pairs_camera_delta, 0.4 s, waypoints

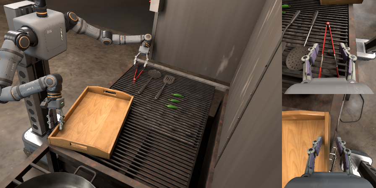R -429 158 1095, -3 98 22, -98 -7 20, 46. L -7 -226 1647, -27 92 -29, -96 -24 13, 66. Camera 869, 11 -80 -59

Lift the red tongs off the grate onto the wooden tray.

R: position x=+0 y=+0 z=+0 | L: position x=+0 y=+5 z=+4
